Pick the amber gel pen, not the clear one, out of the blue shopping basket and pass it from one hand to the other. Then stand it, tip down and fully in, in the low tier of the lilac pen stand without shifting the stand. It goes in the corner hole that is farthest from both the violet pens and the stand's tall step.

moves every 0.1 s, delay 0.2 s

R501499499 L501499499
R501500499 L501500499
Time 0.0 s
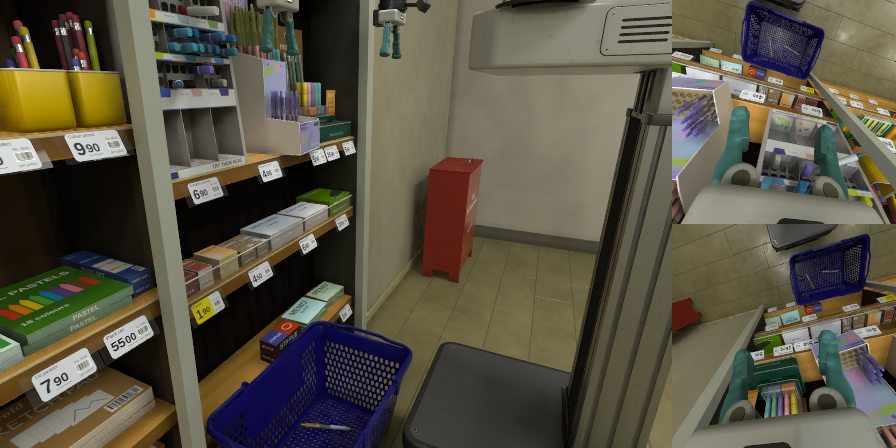C519 R534481522500600500455500411072e589382491 L473483457500600500455500411072e533393423

R501503500e499505500 L501503500e499505500
R501508500e499509500 L501508500e499510501
R501513500e500514500 L501513500e500515501
R501517499e500518500 L501517499e500518500
R501521499e499522501 L501521499e499522500
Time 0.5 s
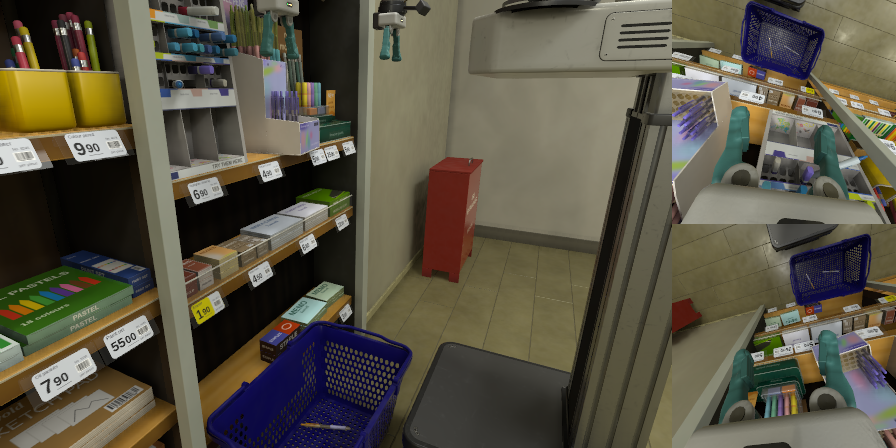C519 R534483522500600500455500411072e589383491 L473485457500600500455500411072e533394423

R501524499e498524501 L501524499e499524500
R501528500e496525502 L501528500e498526501
R501527500e496525501 L501527500e498526501
R501524500e498524500 L501523500e499524501
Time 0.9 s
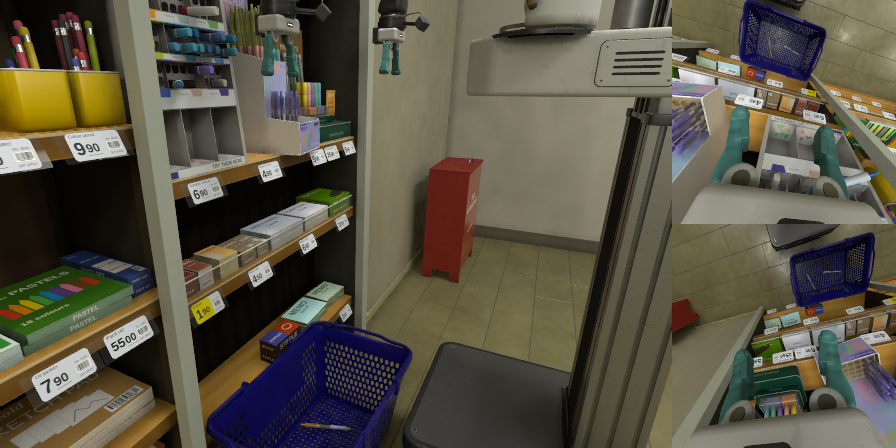C519 R534492521500600500455500411072e589391491 L473495457500600500455500411072e533402424

R501521499e500523500 L501521499e500523500
R501521499e500523500 L501521499e500523500
R501522499e499523501 L501522500e499524500
R500522500e499523500 L500521500e499523500
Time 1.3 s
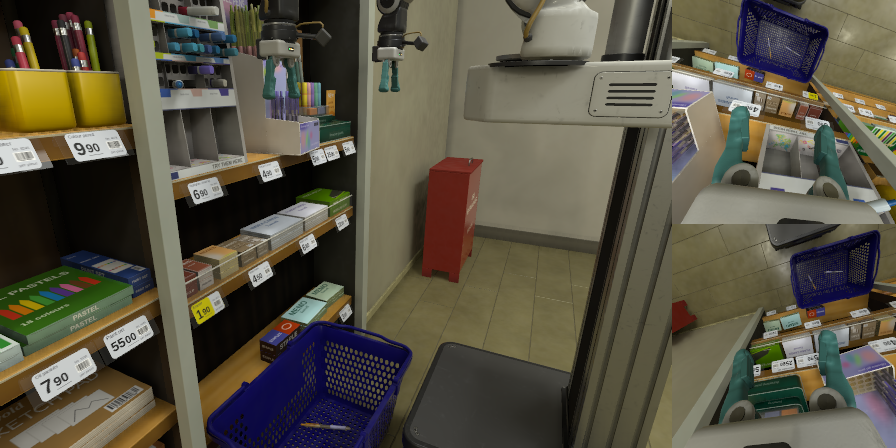C519 R534502521500600500455500411072e588400491 L473505457500600500455500411072e533412424

R500522500e499523501 L500522500e499524501
R501521500e500523500 L501521499e500523501
R501522500e499523500 L501523499e500524501
R501522500e499523500 L501522500e500523500
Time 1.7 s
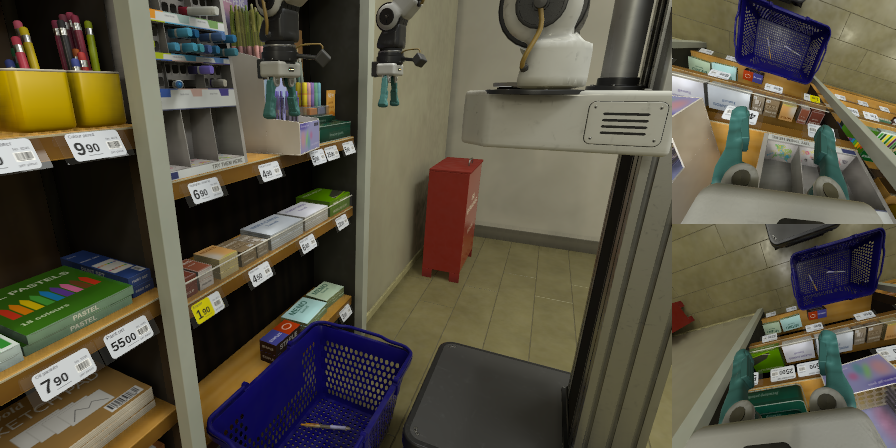C519 R534511522500600500455500411072e588409491 L473514457500600500455500411072e533421424

R501521499e500523500 L501521500e499523500
R501522499e500523500 L501522500e499523500
R501522499e500523500 L501522499e500523500
R501523500e499524501 L501523499e499524500
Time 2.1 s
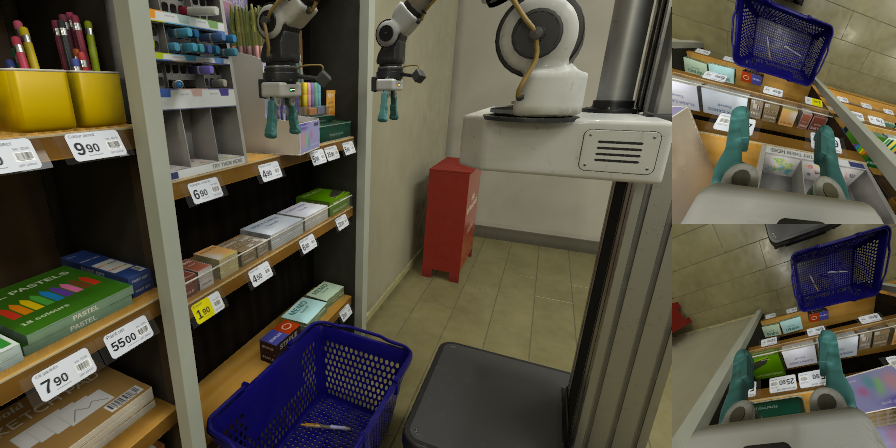C519 R534520522500600500455500411072e588418491 L473522457500600500455500411072e533430424

R500521500e500523500 L501521500e500523500
R501522500e499523500 L501522500e500524500
R501522499e499523500 L501522500e500523500
R501523499e499523500 L500522499e499524500
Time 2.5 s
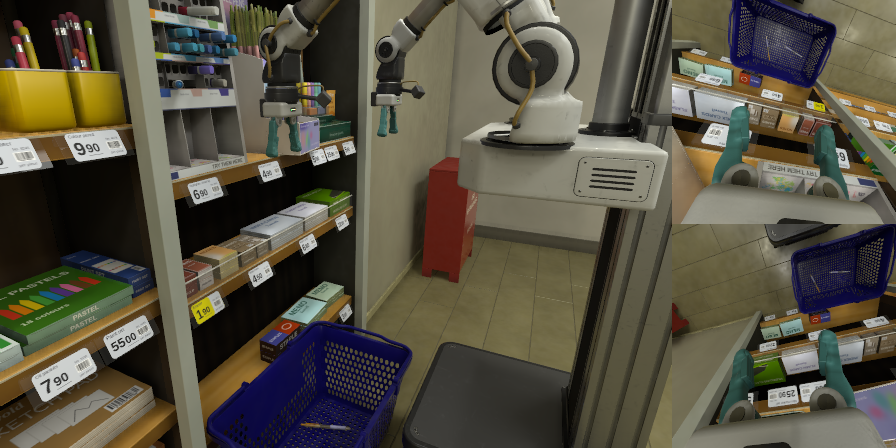C519 R534529522500600500455500411072e588427491 L473532457500600500455500411072e533439424

R500521500e499523500 L500521499e500523500
R500522500e499523501 L501522499e499524501
R501521500e500523500 L501521500e500523500
R501522499e500523500 L501522500e500523500
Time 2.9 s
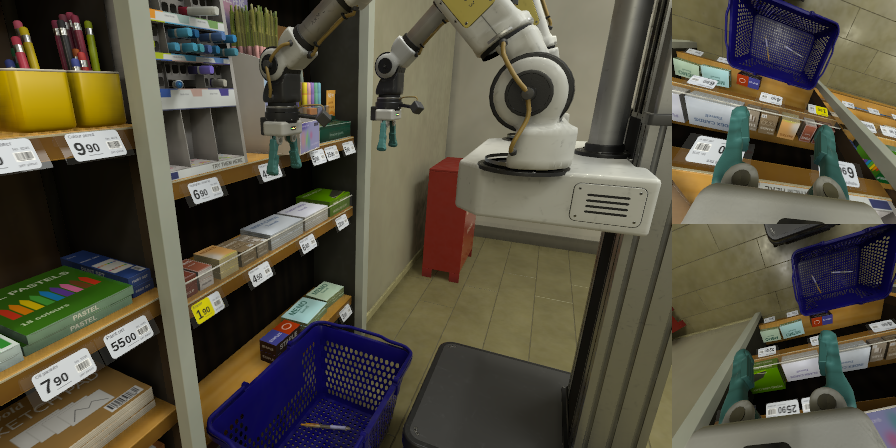C519 R534537522500600500455500411072e588436491 L473539457500600500455500411072e533448424

R501522499e500523500 L501521500e500523500
R501522499e500523500 L501522500e500523500
R501521500e500523500 L500521500e500523500
R500518500e501522500 L500518499e500522500
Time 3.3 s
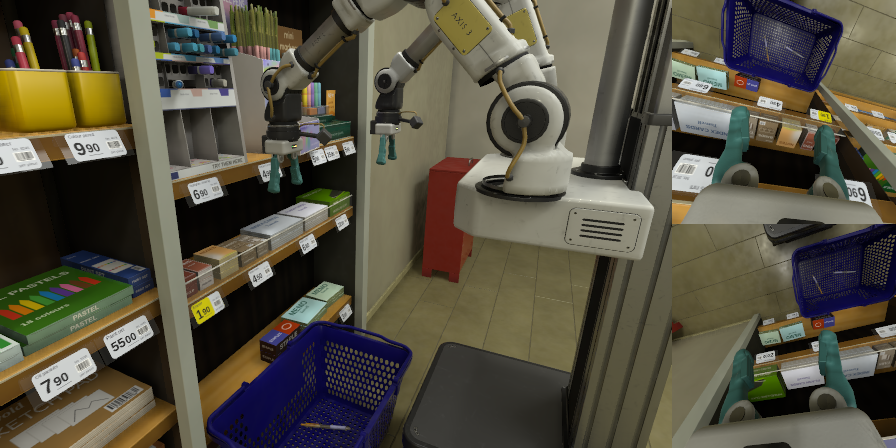C519 R534547521500600500455500411072e588445491 L473549457500600500455500411072e533457424

R500514500e502520499 L501514499e502520499
R501510500e502515499 L501510500e501514499
R501506500e500508500 L501506500e500508500
hold
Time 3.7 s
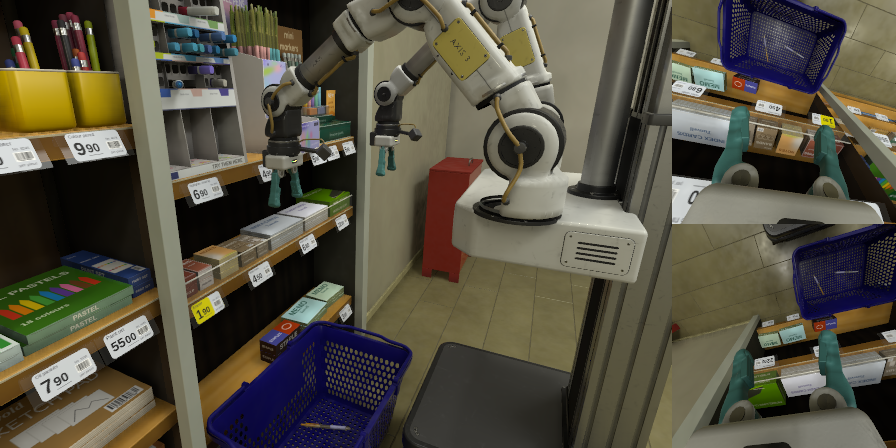C519 R534554522500600500455500411072e589454491 L473556457500600500455500411072e533465424

hold
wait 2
R501500499
R501503499e500504500 L501503500e499505500
R501508499e500509500 L501508500e499509500
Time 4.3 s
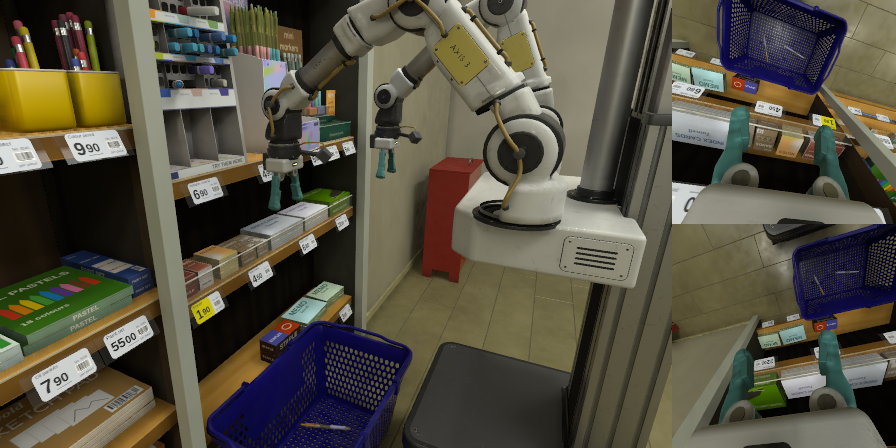C519 R534555522500600500455500411072e589456491 L473557457500600500455500411072e533467423

R501513500e500514500 L501513499e500514500
R500516500e499518500 L500516499e500518501
R500520500e499521500 L500520500e500522501
R501524500e498523501 L501524500e499524501
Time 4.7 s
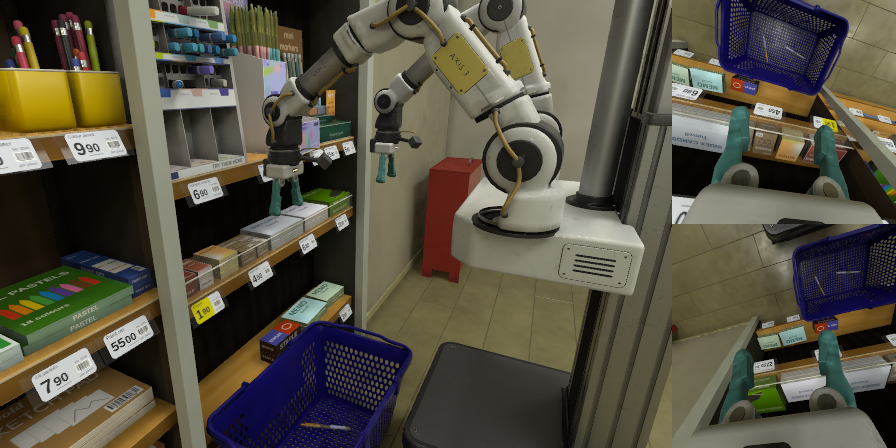C519 R534559522500600500455500411072e589459491 L473561457500600500455500411072e533470423

R501528500e496524502 L501528500e497525501
R501526499e497524501 L501526500e498524501
R500524499e498523500 L500524500e499524500
R500522500e500523500 L500522499e500523500
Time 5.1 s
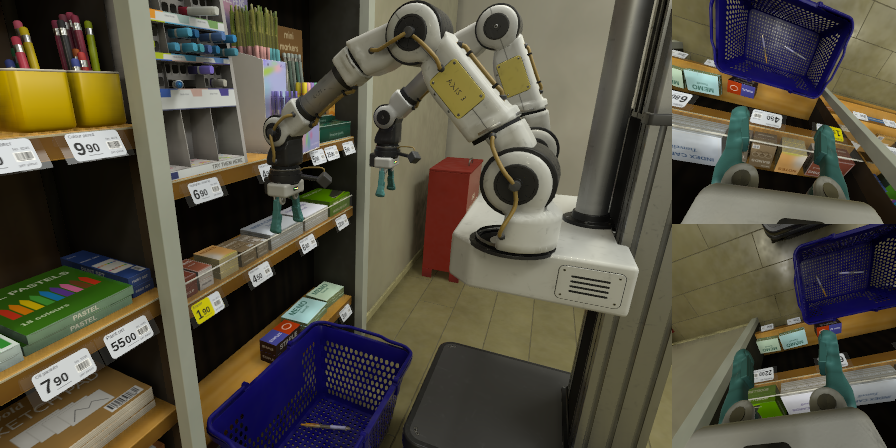C519 R534569522500600500455500411072e588467491 L473572457500600500455500411072e533479424

R501522500e500523501 L501522499e500523500
R501522500e500523500 L501522500e500523500
R501521500e500523500 L501521500e500523500
R500522500e499523500 L500522500e499524500
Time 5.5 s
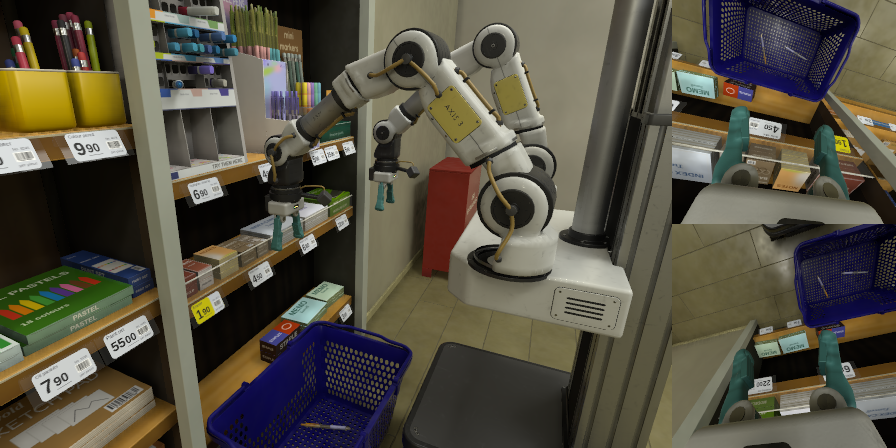C519 R534578521500600500455500411072e588477492 L473581457500600500455500411072e533488424

R500522500e500523500 L500521499e500523500
R500523499e499523500 L500523500e499524500
R501522499e500523500 L501522500e500523500
R501521499e500523500 L501521500e500523500
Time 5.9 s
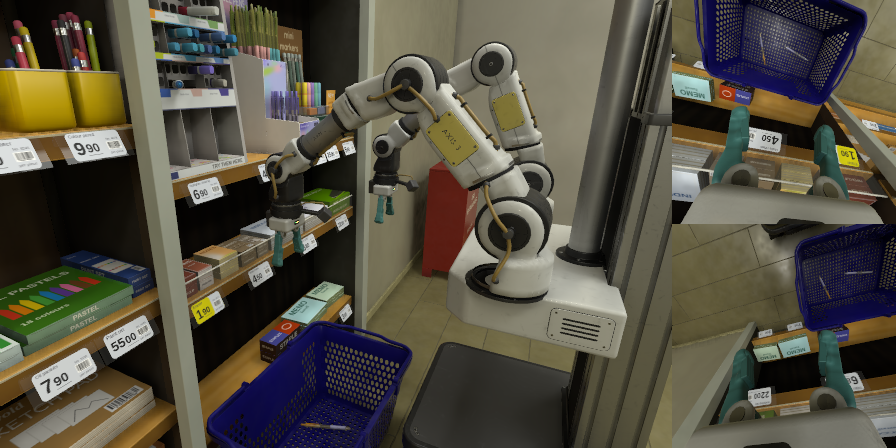C519 R534587522500600500455500411072e588486491 L473590457500600500455500411072e533497424

R501522500e500523500 L501522499e500523500
R500522500e499523500 L500522499e500523500
R500523500e499523500 L500523500e499524501
R500521500e500523500 L500521500e500523500
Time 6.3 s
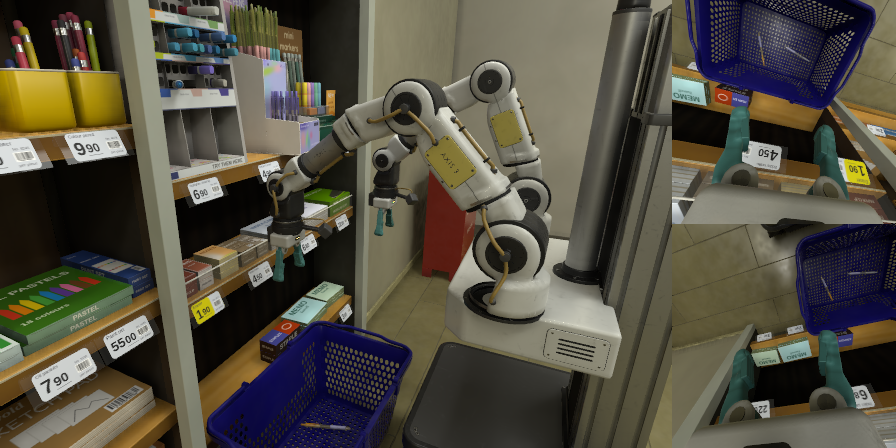C519 R534595521500600500455500411072e588495491 L473597457500600500455500411072e533506424

R501522500e500523500 L501522500e500523500
R501522500e500523500 L501522500e500523500
R501523500e500523500 L501522500e500523500
R500522499e500523500 L500522500e500523500
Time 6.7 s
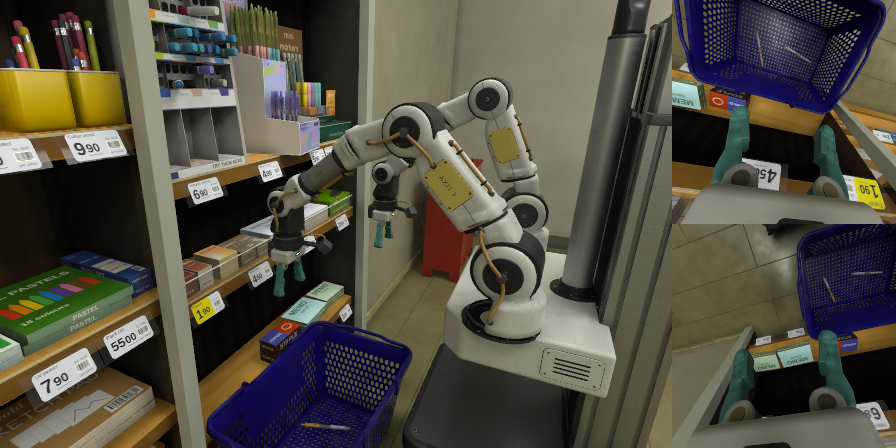C519 R534605522500600500455500411072e588504491 L473608457500600500455500411072e533515424

R500522499e499523500 L500522499e499523500
R500521500e500522500 L500521499e500523500
R501522500e500523500 L501522500e500523500
R501522500e500523500 L501522500e500523500
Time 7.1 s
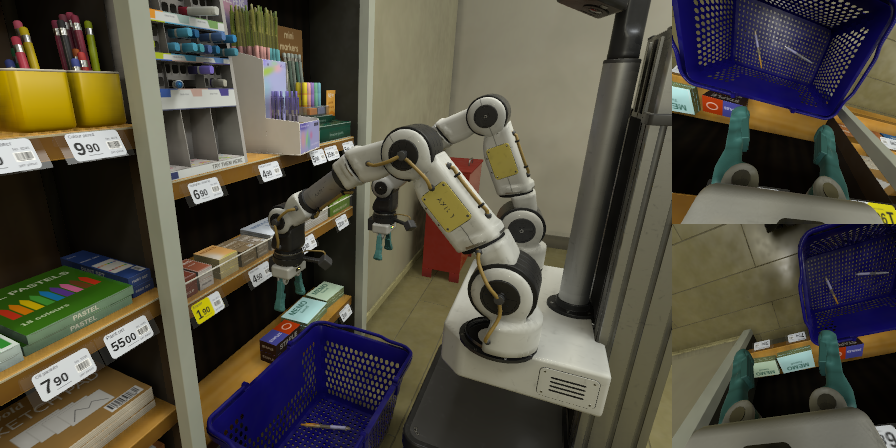C519 R534614521500600500455500411072e588513491 L473617457500600500455500411072e533524424

R500522500e500523500 L500522500e500523500
R500521500e500523500 L500521500e500523500
R500519500e502522500 L500519500e501522500
R501515500e503521499 L501515500e502520499
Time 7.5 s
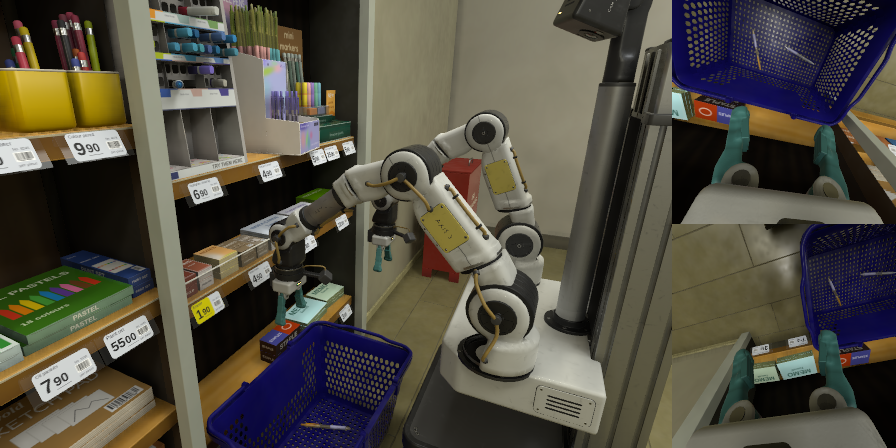C519 R534623522500600500455500411072e588522491 L473626457500600500455500411072e533533424

R501510500e502515499 L501510500e501514499
R500506499e500508500 L501505500e500508500
R500502499 L500502499
hold
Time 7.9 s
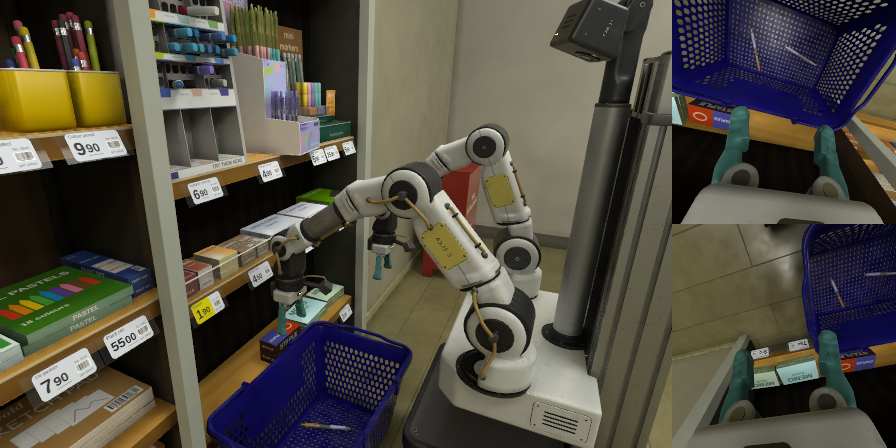C519 R534629522500600500455500411072e589530491 L474631457500600500455500411072e533541423

hold
hold
L503507502500499500479
L506517505500498500500
L511532509500496500500
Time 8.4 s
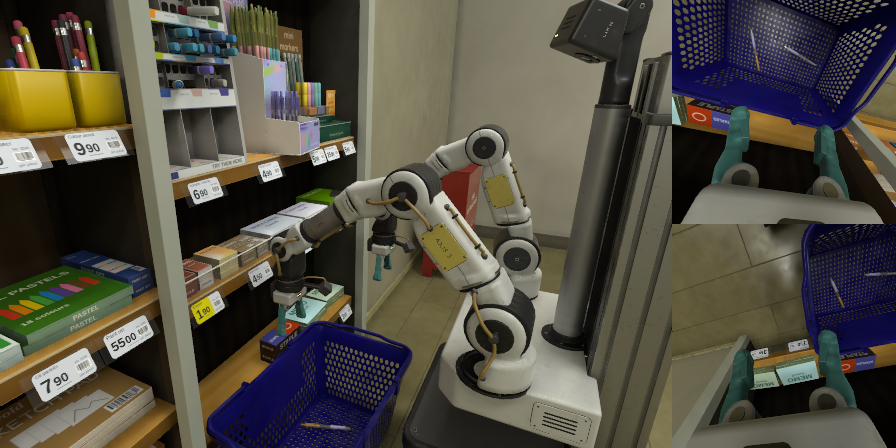C519 R534629521500600500455500411072e589530491 L473632457500600500455500411072e533541423

L514544512500495500500
L517553514500494501500
L518555515501494501500
L519555515501494501500
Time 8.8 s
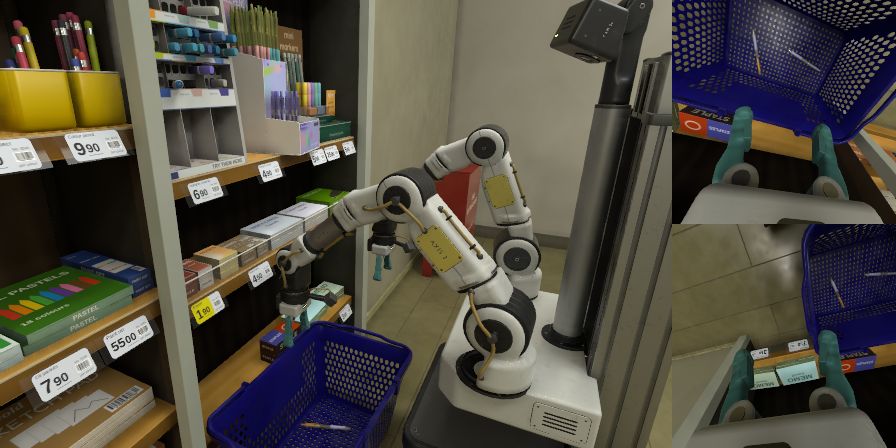C519 R534629521500600500455500411072e589530491 L477643460501600499459500409056e531545427

L519556515501493500500
L519557516500493500500
L518557516500493500500
L518556516501494501500
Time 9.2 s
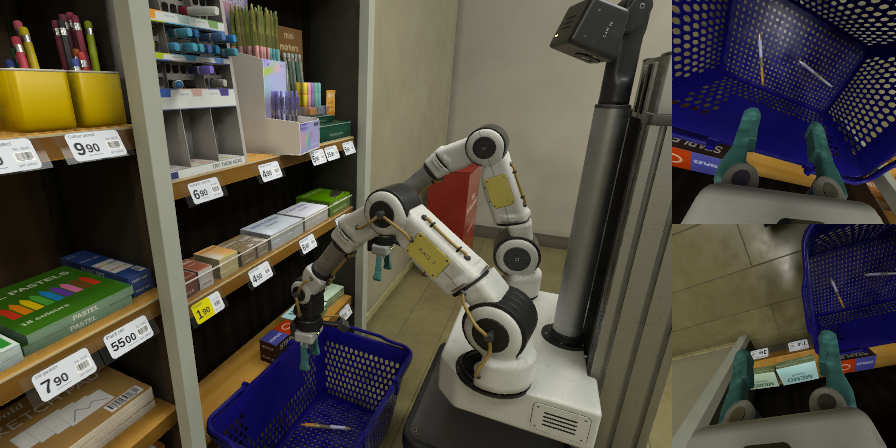C519 R534629521500600500455500411072e589530491 L484665466500600500467500406051e527554436

L518557515501494501500
L519557516501494501500
L518556516501493501500
L518555516501493501500
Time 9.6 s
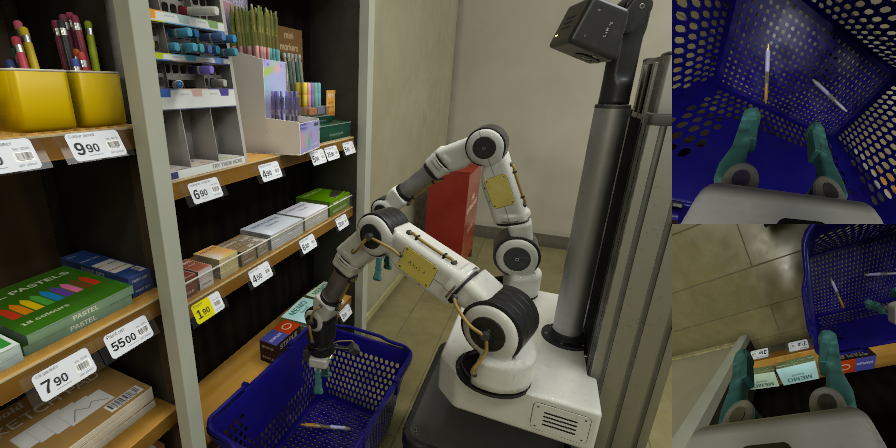C519 R534629521500600500455500411072e589530491 L491688472500600499475500403051e524570445

L517554515501494500500
L515545512501495500500
L511533509501496501500
L506518506
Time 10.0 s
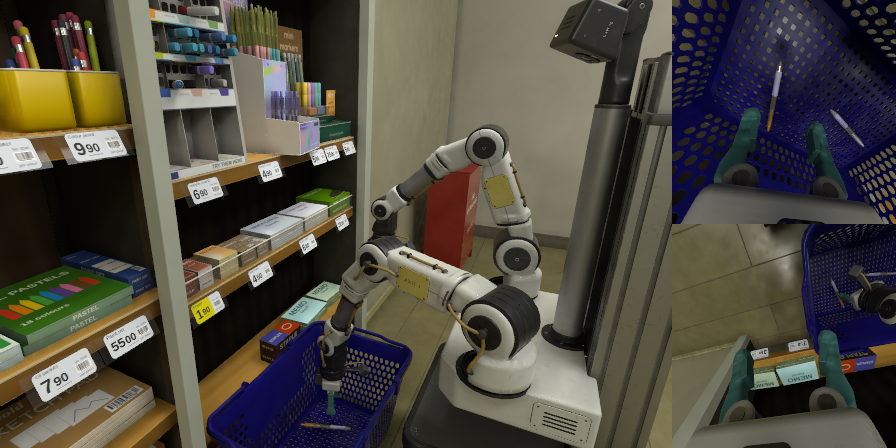C519 R534629521500600500455500411072e589530491 L498710478500600500484500401051e525589453

L503508504
hold
hold
hold
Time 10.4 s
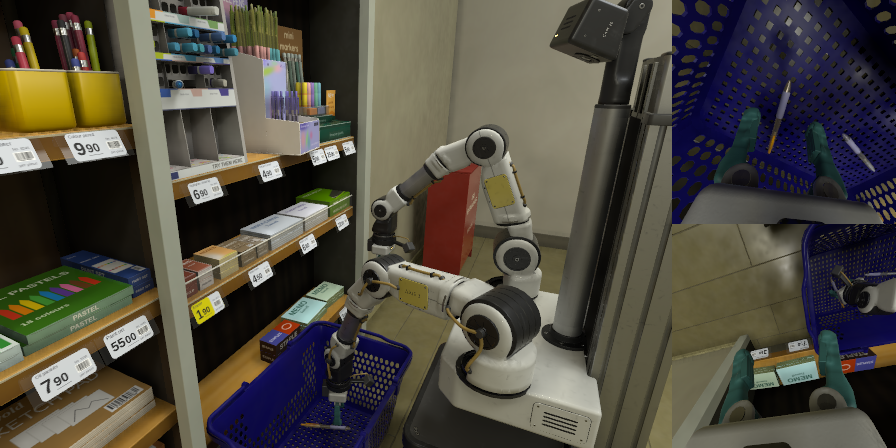C519 R534629521500600500455500411072e589530491 L502719480500600500487500401051e528598455

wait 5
L500504500500499500483
L499510500
L499519499
L499524499500500499500
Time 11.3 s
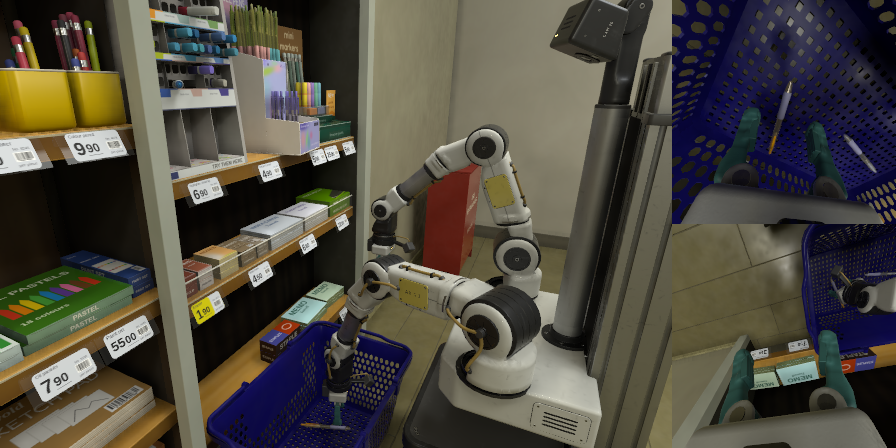C519 R534629521500600500455500411072e589530491 L502720481499600500488500401051e528598455

L499523499
L499518500
L500511500
L500506500
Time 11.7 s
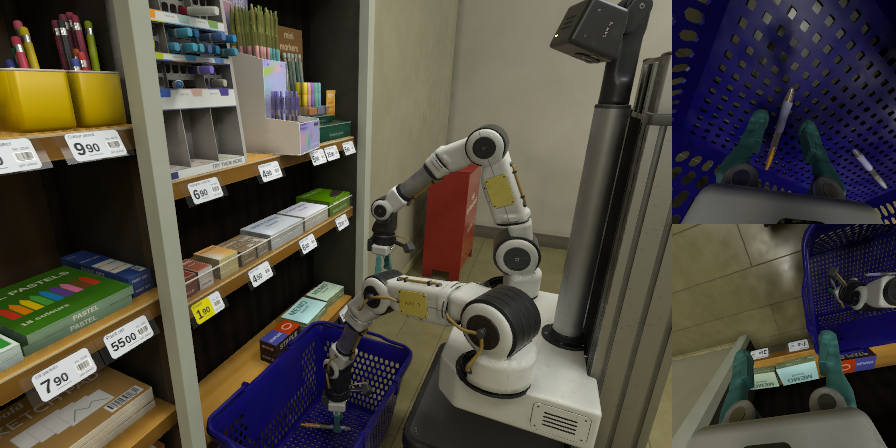C519 R534629521500600500455500411072e589530491 L501728480501600500488500401034e528608453

hold
L500500500
L500500500500500500466
hold
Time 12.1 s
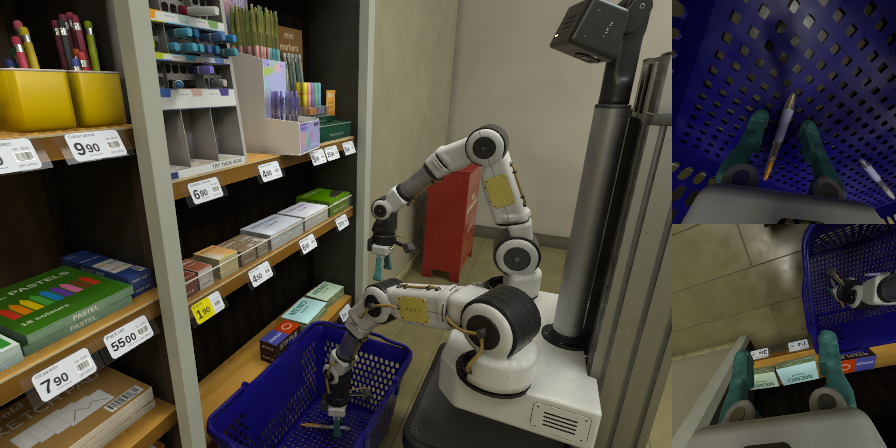C519 R534629521500600500455500411072e589530491 L501732480501600500488500401034e529612452

hold
hold
hold
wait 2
L500494500
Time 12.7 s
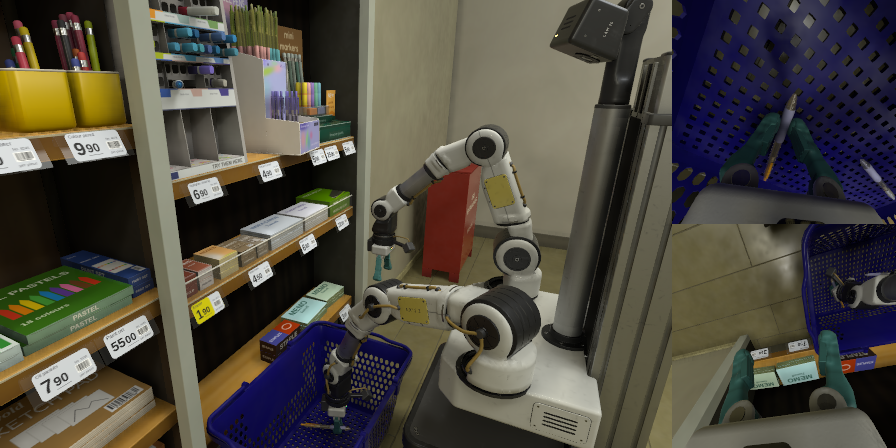C519 R534629521500600500455500411072e589530491 L501732480501600500488500401009e529612452

L500487500
L500472500
L500458500
L500446500
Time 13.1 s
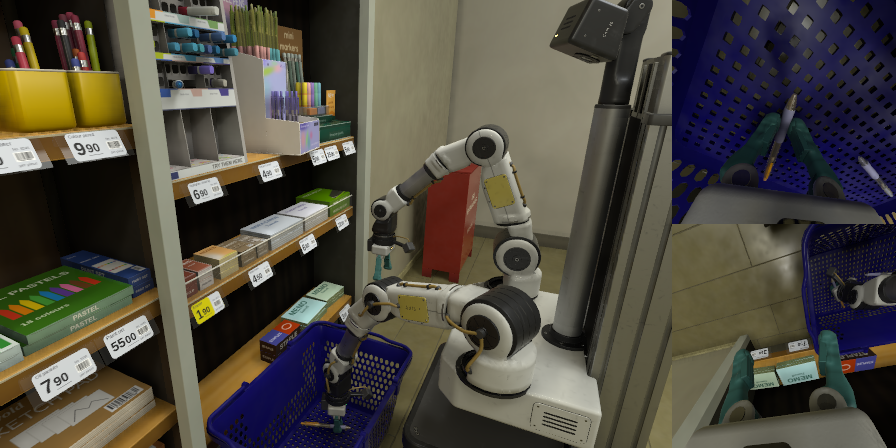C519 R534629521500600500455500411072e589530491 L501730480500600500488500401009e528610453

L500443500
L500449500
L500459500
R500499500 L500476500
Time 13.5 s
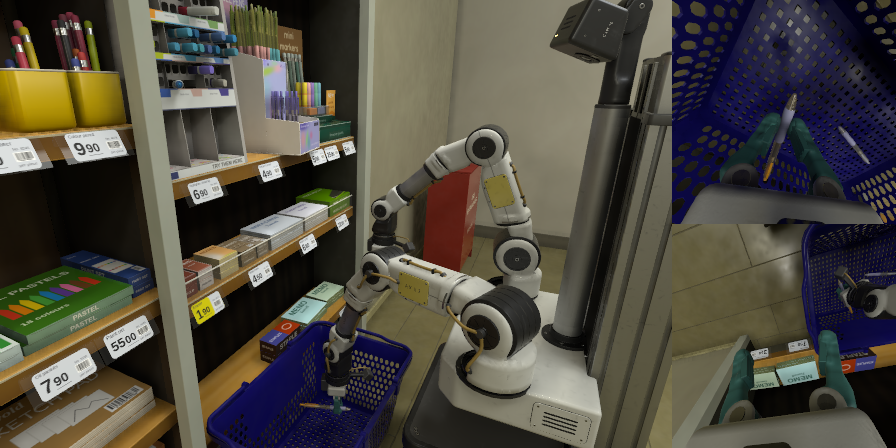C519 R534629521500600500455500411072e589530491 L501711480500600501488501401009e527590454

L500489500
hold
L500498500
hold
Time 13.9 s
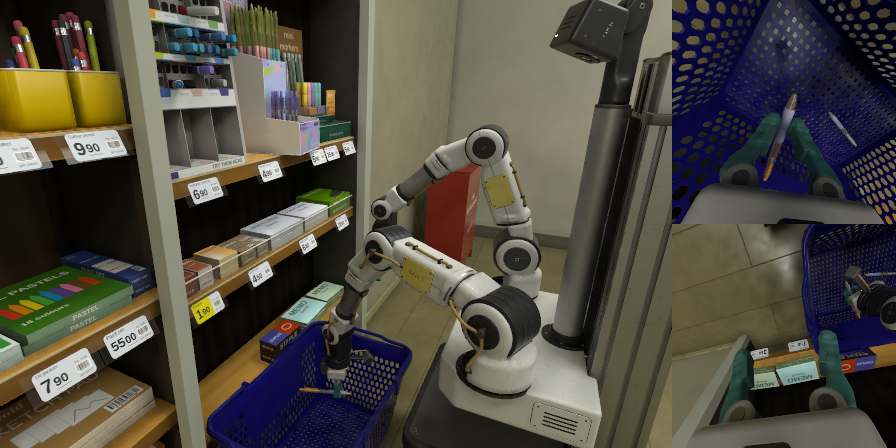C519 R534629522500600500455500411072e589530491 L501700480501600500488500401009e528580454

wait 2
R500498500 L500498500
R500494500e500495500 L500494500e501495501
R501488499e499489500 L500488500e501489501
R501481499e499481500 L500481500e500482500
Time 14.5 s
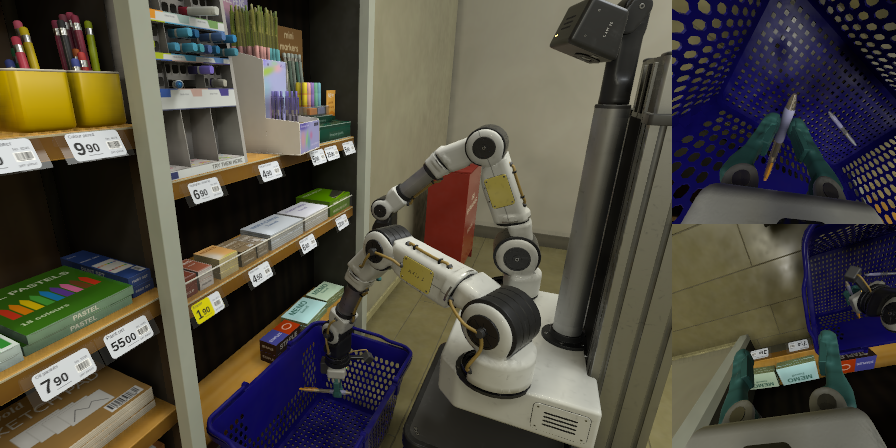C519 R534629522500600500455500411072e589530491 L501700480501600500488500401009e528580454

R500476499e500477500 L500476500e500477500
R500471500e501476499 L500471500e500473499
R500471500e502476499 L500472500e501473499
R500474500e501477500 L501474499e500476500
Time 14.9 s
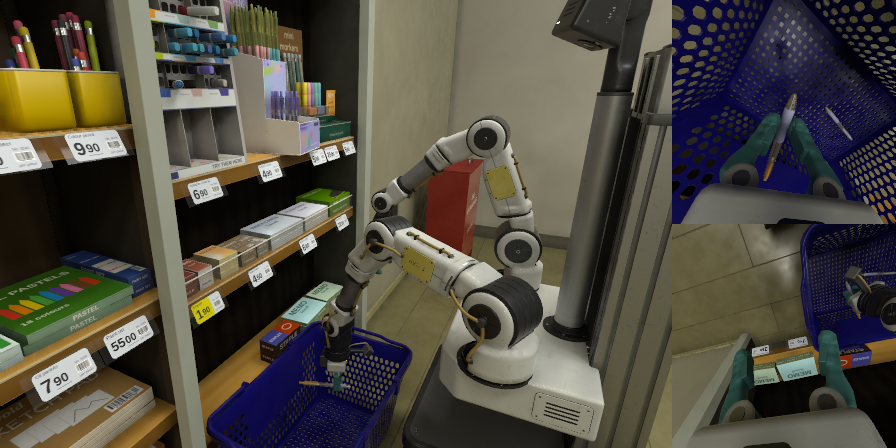C519 R534622521500600500455500411072e589524491 L501694480501600500488500401009e529573454

R500477499e500478500 L501477499e500478500
R500477499e500478500 L500477500e500478500
R501477499e499478500 L500477500e500479500
R501476500e499477500 L500477500e500478500
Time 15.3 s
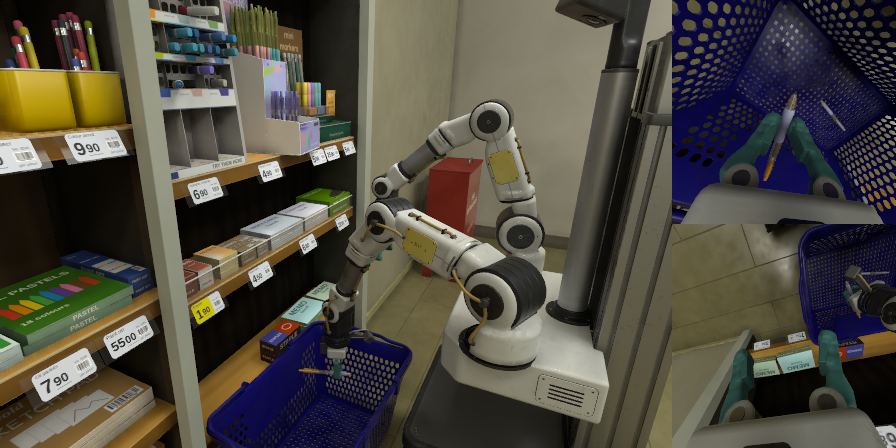C519 R534612522500600500455500411072e590515491 L501683480501600500488500401009e529563453

R501476500e499477500 L500477500e500477500
R500476500e499477500 L500476500e500477500
R500477499e499478501 L500476499e500477500
R500477499e499478501 L500477499e500478500
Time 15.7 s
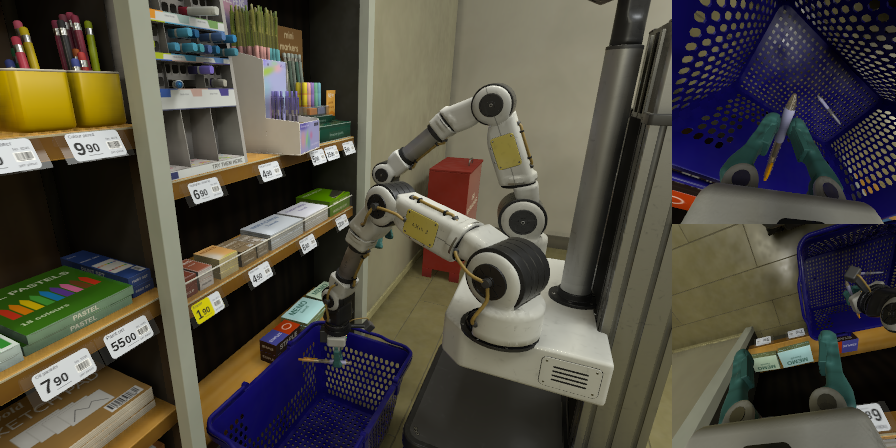C519 R534603522500600500455500411072e590506491 L501674481501600500488500401009e529554453

R500476499e500477500 L500477500e500478500
R500477500e499477500 L501477500e500478500
R501477500e499477500 L501476500e500477500
R501477500e499477500 L500477500e500478500
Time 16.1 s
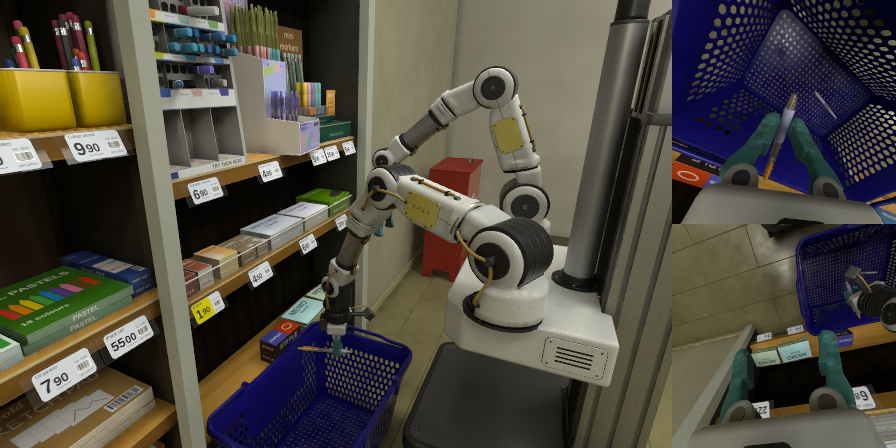C519 R534594521500600500455500411072e590497491 L501665480501600500488500401009e529545454

R500478499e498477501 L500479500e499480500
R500483499e496479502 L500483499e499484501
R500490499e496487501 L500490499e499490500
L500495500e499495499
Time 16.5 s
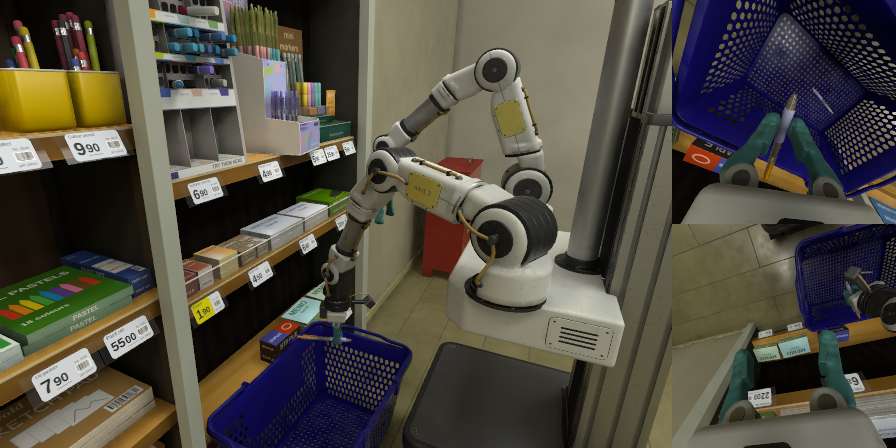C519 R534585522500600500455500411072e590488491 L501657481501600500488500401009e529537454

hold
hold
hold
R500499499499502501500 L500496500502501502500
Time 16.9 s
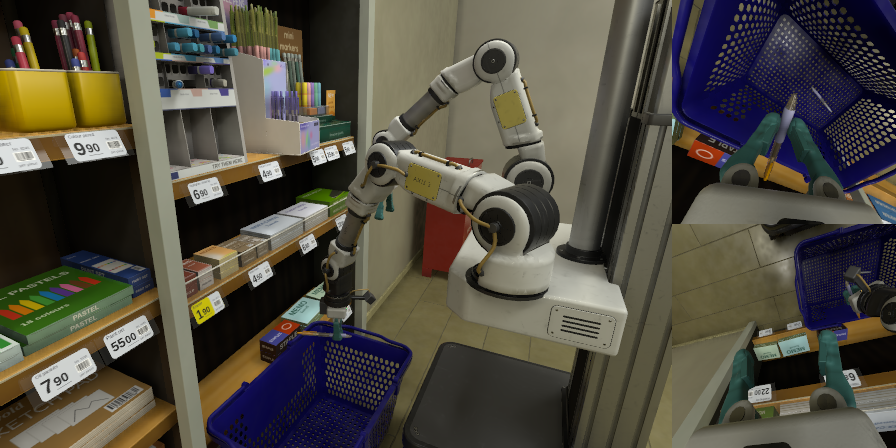C519 R534583521500600500455500411072e589484491 L501654480501600500488500401009e528534454

R499499498497505503500 L501493501505503503500
R498500496493509505500 L501488502509506505500
R496500494491512506500 L501484503512509507500
R495500493489515507500 L501480504514511509500
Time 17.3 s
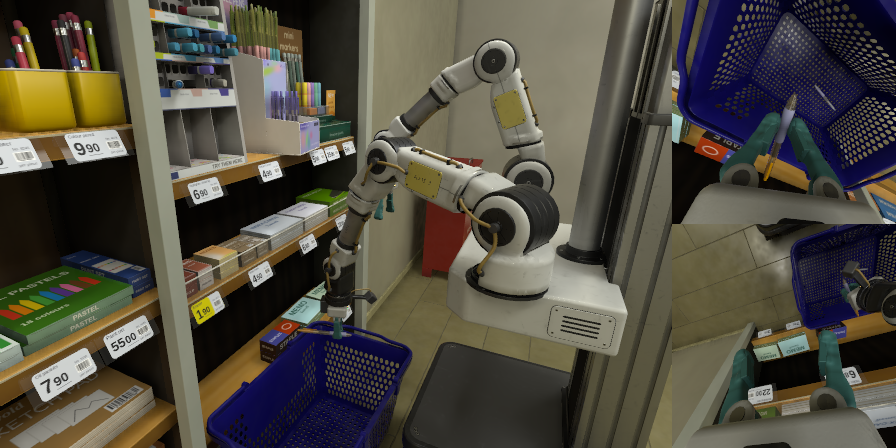C519 R534583521498600497451496413072e589484491 L501653481498600504486504401009e528532453

R495500492488516507500 L501479505515511510500
R495500492487516507500 L501478505515511510500
R495500492487516506500 L501477505515511510500
R494499492486515505500 L501476505515511511500
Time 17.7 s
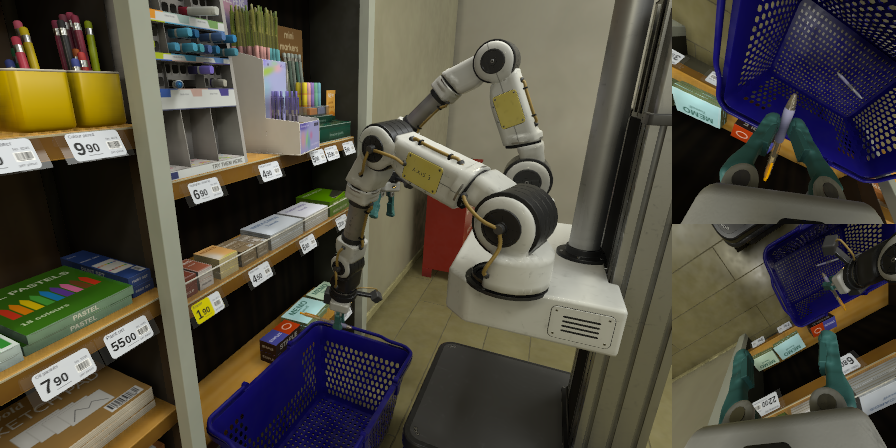C519 R531584518487598484436479426072e590484493 L501646483488596524471519406009e525524446

R495498492486515505500 L501476504515510512500
R495497493485515505500 L502475504515510512500
R495496493485515504500 L502474505514510513500
R495496493484514503500 L502473505514510513500
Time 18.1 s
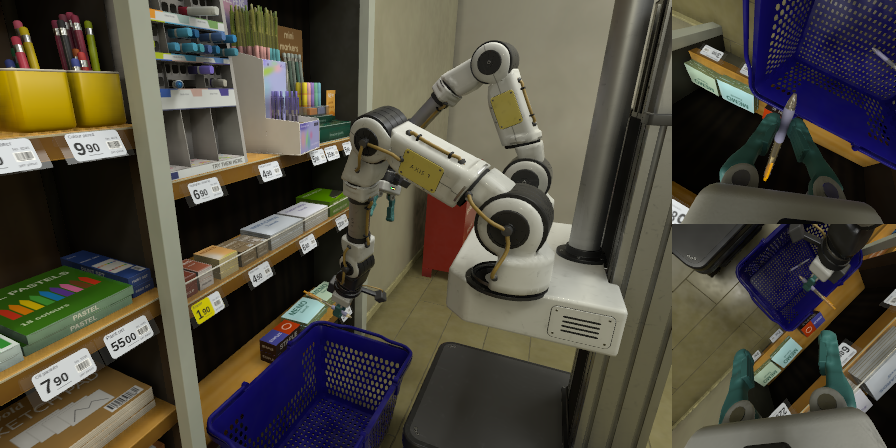C519 R529584515475592470424462447072e590485495 L502637484479587544454531417009e520518436

R495496493484514503500 L503472505514509513500
R495495492484513503500 L503470505514510513500
R495493492484513502500 L504468506514510513500
R495492492483512501500e501503512 L503466506513511512500
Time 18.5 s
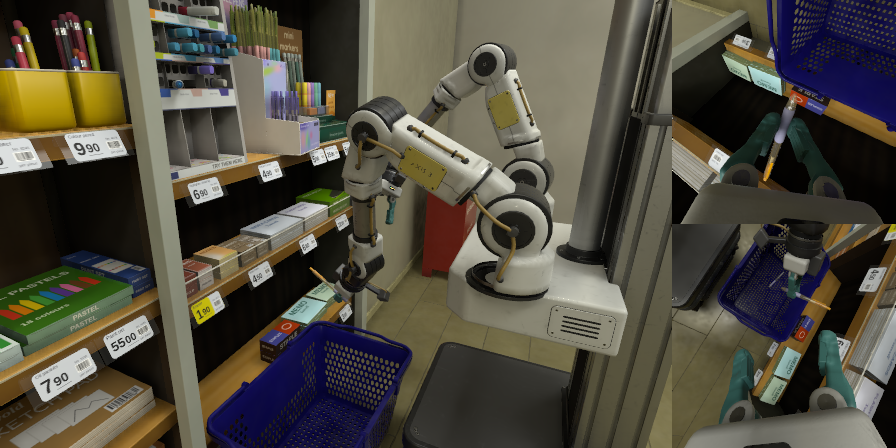C519 R527583513464583457418450472072e589485497 L503626486472573563438536431009e518514429

R495492493482512501500e507504520 L503465505513512512500
R496491493482511501500e513505526 L504464505512514511500
R496489493482511500500e516506528 L505465505512515511500
R496488493481511500500e517507528 L505466505511515510500
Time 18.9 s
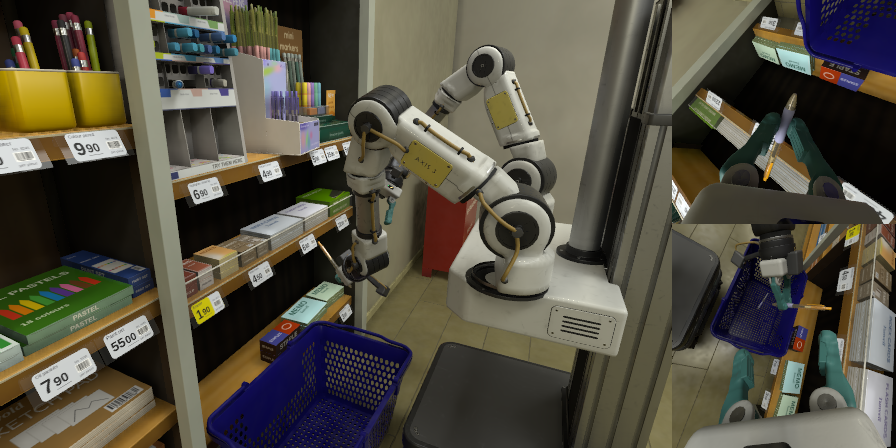C519 R525580510455571446417445498072e590486502 L504612488473556579422536448009e518510423

R495487494481510500500e517508527 L505467505511516509500
R495487493481509499500e517510527 L504468505511516508500
R495486493481508499500e517512527 L504470504511517508500
R496485493480508499500e517513526 L504472504511517508500e502496494
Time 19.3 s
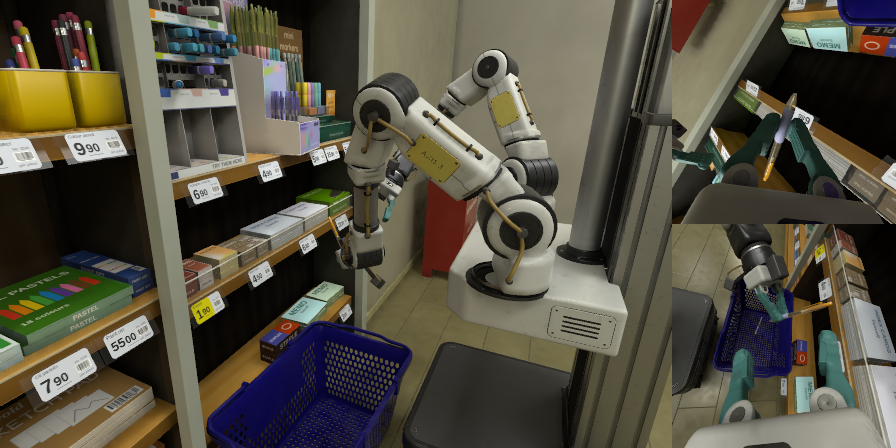C519 R522576507446556437418448524072e597489512 L506599490484540590409531471009e520505417

R496484494480507498465e517514524 L504474504511517508500
R496483494479506498500e516515524 L505475503511516508500
R495482493479506498500e516517523 L504475502512515508500
R496482493479505498500e515518522 L504475502513515509500
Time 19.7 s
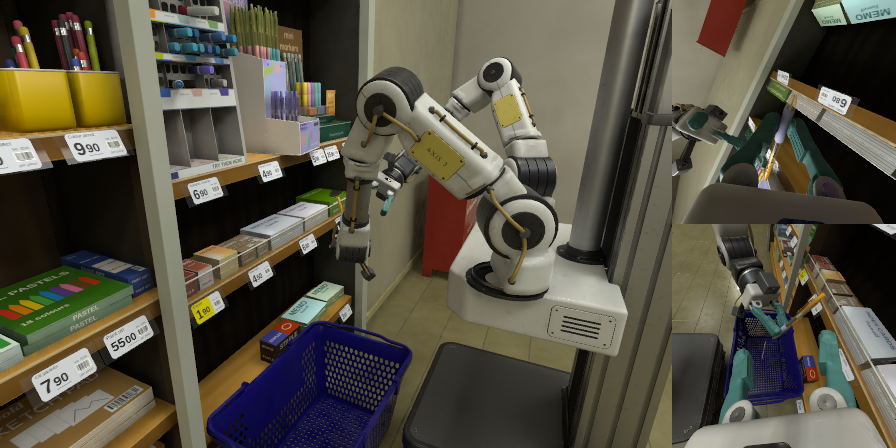C519 R520570505441540430420459545072e603493522 L508588492502525597403523496009e521503414

R496482493479504497500e514519521 L504476503513515509500
R496482494479504497500e513519520 L504477503513514509500
R496481494480503497500e513521519 L504480502513513508500
R497482494480502497500e512523518 L503484500510510506500
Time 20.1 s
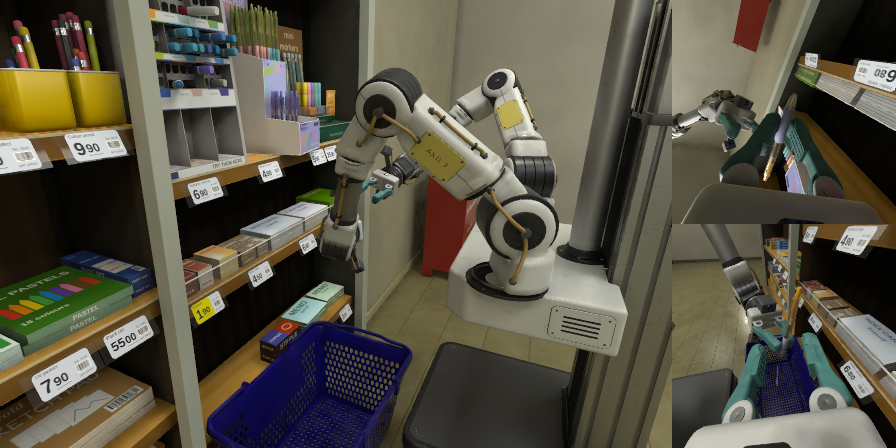C519 R518563503437521425423477559037e609500530 L510579493520510598402510518009e520503413

R497483494482501498500e510522517 L502489500507507504500
R498488496487501499500e508518513 L502493500
R499492497492501499500e506513509 L501497500502502501500
Re505510506
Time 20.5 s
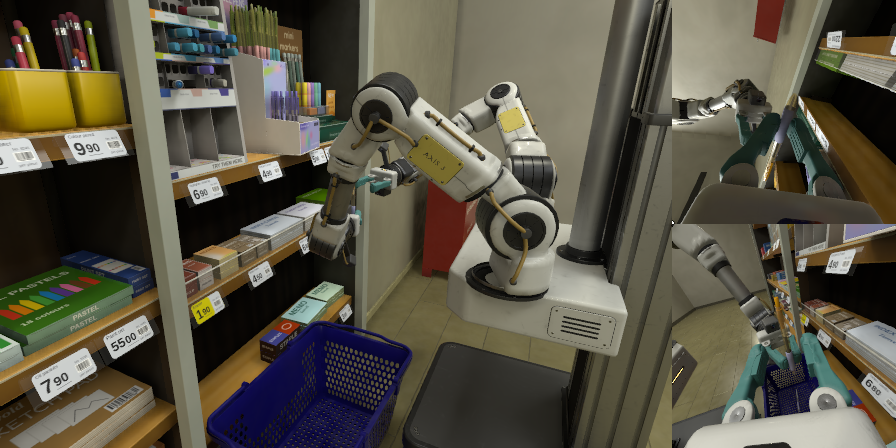C519 R517557500435504424424495565037e614508537 L511573494531500595405500531009e519505413

R500498499498500500500
R500499499
hold
hold
